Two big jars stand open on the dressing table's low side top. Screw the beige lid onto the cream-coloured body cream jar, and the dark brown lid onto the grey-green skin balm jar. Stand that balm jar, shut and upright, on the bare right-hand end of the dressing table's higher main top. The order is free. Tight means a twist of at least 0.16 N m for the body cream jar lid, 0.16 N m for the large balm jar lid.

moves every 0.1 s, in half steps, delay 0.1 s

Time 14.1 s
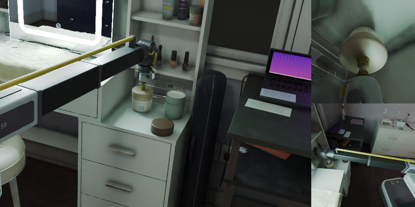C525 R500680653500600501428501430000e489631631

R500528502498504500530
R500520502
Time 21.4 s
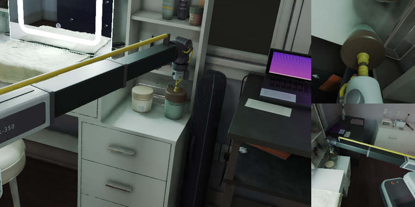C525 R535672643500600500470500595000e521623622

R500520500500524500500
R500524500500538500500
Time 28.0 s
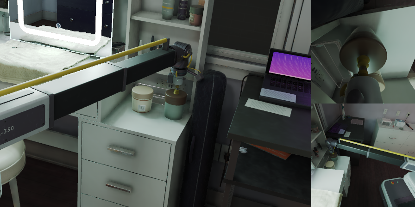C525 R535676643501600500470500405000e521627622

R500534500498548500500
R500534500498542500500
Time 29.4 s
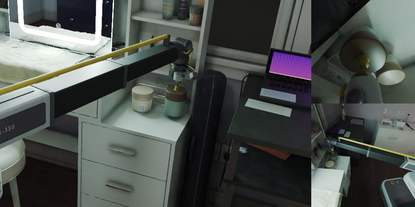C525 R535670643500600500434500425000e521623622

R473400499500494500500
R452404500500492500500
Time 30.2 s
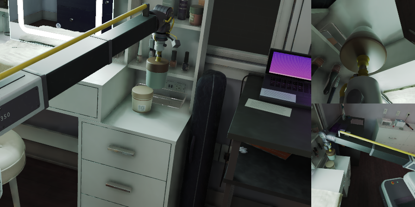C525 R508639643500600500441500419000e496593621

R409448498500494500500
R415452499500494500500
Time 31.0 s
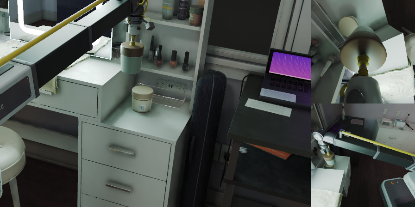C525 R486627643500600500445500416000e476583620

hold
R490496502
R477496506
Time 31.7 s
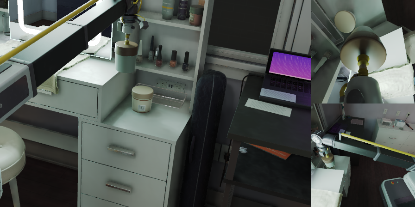C525 R477627645500600500445500416000e466582623

R413494522
R415496522
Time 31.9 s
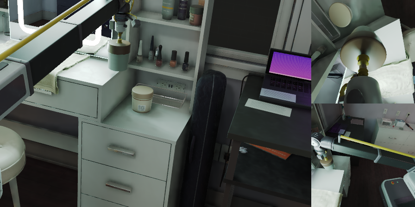C525 R468627647500600500445500416000e458582625

R417498521
R422502520
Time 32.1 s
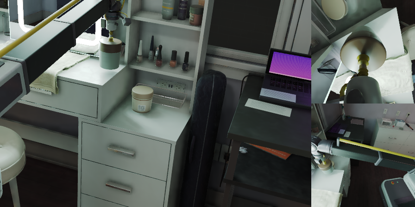C525 R462627649500600500445500416000e454582626

R442514515
R465526509
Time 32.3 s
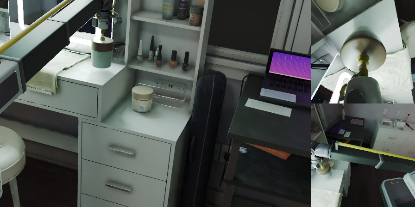C525 R454627651500600500445500416000e447583627

R486528503
R496522501
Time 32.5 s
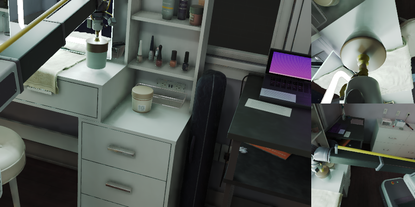C525 R450630652500600500445500416000e443585628

R500516500
R500516500500500500530
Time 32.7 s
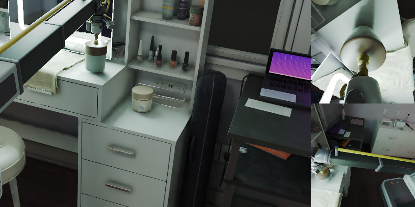C525 R449633653500600500445500416000e443588629

R500512500
R500512500
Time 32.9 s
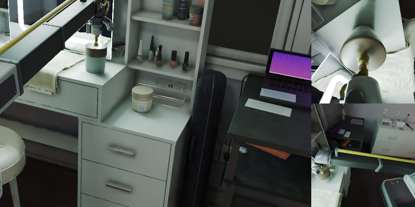C525 R449634653500600500445500416000e443589629

hold
hold
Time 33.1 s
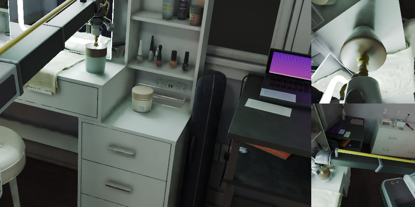C525 R449635653500600500445500416040e443589629

hold
R500496500
R500482498502500500500
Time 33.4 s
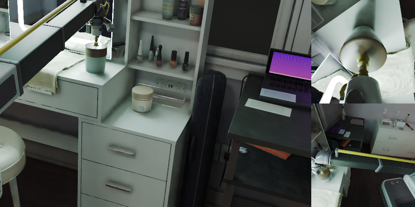C525 R449635653500600500445500416040e443589629

R499462496512500497500
R498446490521500495500
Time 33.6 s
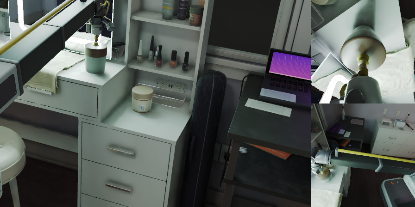C525 R449632652500600501445501416040e442586627

R493438473537500491500
R489444457548500488500
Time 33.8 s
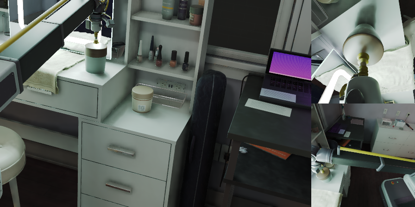C525 R449626651503599510445510417040e441581620

R483452440556500484500
R481464433558500483500
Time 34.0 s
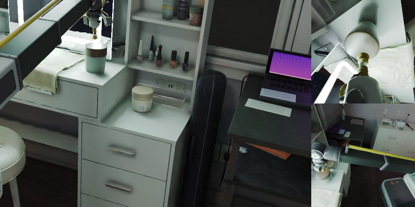C525 R448621647507596528446527420040e437579606

R481472433556500486500
R484474438554500486500
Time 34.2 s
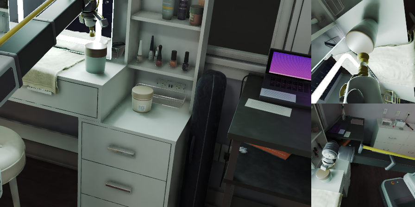C525 R446619641512590542448541425040e434580598

R488480453543500489500
R492488469529500491500
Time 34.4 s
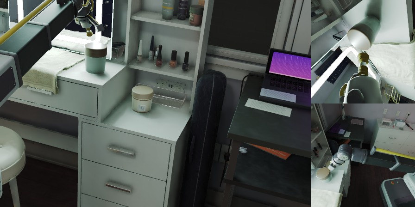C525 R444615634516577561451560437040e429584578

R497494486516500496500
R499498494506500499500
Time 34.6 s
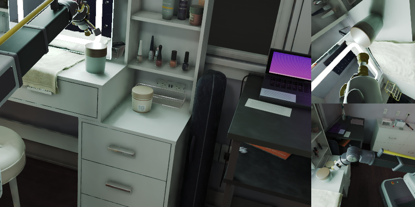C525 R443614631518572567452567442040e428585574

R500500500
hold
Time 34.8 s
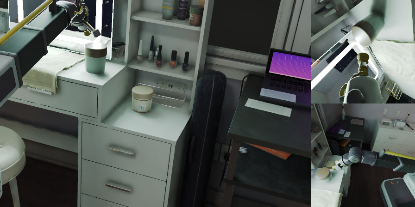C525 R443614631518571568452567443040e428585574

hold
hold
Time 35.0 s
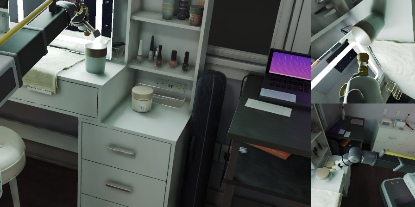C525 R443614631519571568453567443040e428585574

hold
hold
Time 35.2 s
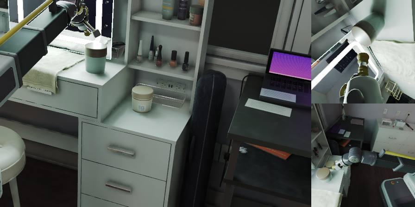C525 R443614631519571568453567443040e428585574

hold
hold
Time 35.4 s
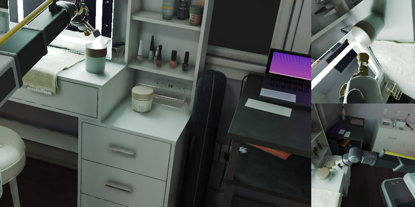C525 R443614631519571568453567443040e428585574

hold
hold
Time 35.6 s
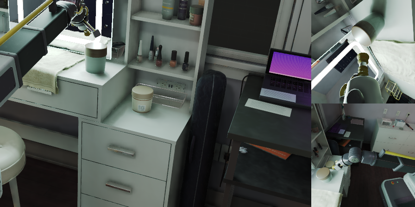C525 R443614631519571568453567443040e428585574

done
